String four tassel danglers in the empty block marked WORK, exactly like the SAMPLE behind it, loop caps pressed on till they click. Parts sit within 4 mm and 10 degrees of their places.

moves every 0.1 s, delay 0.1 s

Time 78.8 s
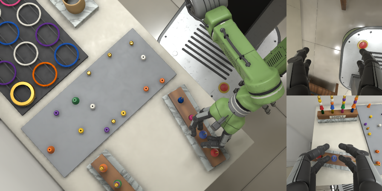C582 R538803266452577458434500575023t518481647i518519647m482519647r482481646e539787356 L606936310517598490420520557126t518574647i518426647m482426647r482574647e623809345

R462484511500503500500
R447496515500504500500
R441504518500504500500
R439509519500504500500
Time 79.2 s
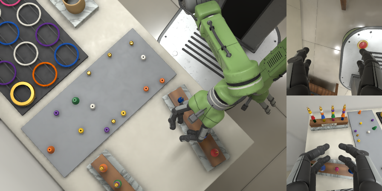C582 R517800271451577460437501578023t518481647i518519647m482519647r482481646e532788362 L606936310517598490420520557126t518574647i518426647m482426647r482574647e623809345

R439512518500505501500
R439513518500505501500
R439513518500504501500
R439512518500504501500
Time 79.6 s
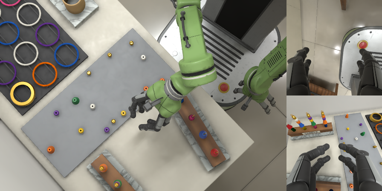C582 R491805279448577463442500582023t518481647i518519647m482519647r482481646e525793370 L606936310517598490420520557126t518574647i518426647m482426647r482574647e623809345

R440512518500504501500
R440513518500504501500
R441513517500504500500
R444514516500504500500
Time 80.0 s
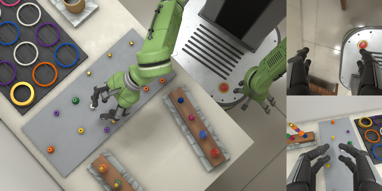C582 R465811286446577466447500585023t518481647i518519647m482519647r482481646e521796373 L605936310518598490420520557126t518574647i518426647m482426647r482574647e623809345

R448515515500504501500
R457515512500503501500
R470517509500502501500
R483516506
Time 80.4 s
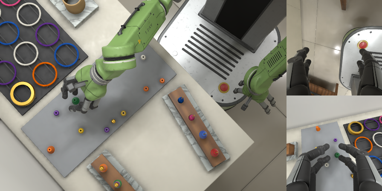C582 R446818292445577469451500587023t518481647i518519647m482519647r482481646e518798372 L605936310518598490420520557126t518574647i518426647m482426647r482574647e623809345

R493513502
R499509500
R501506500500501500500
hold
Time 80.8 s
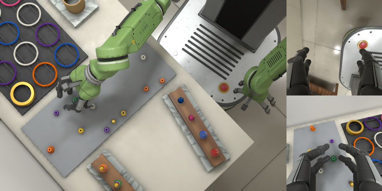C582 R444822292444577469452500587023t518481647i518519647m482519647r482481646e518799373 L605936310518598490420520557126t518574647i518426647m482426647r482574647e623809345

hold
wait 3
R501499500
hold
hold
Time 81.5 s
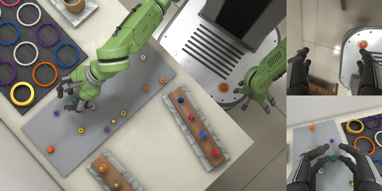C582 R444822292444577469452500588023t518481647i518519647m482519647r482481646e518799373 L605936310518598490420520557126t518574647i518426647m482426647r482574647e623809345

R501500501
hold
R500501500
R500508499
R501516499
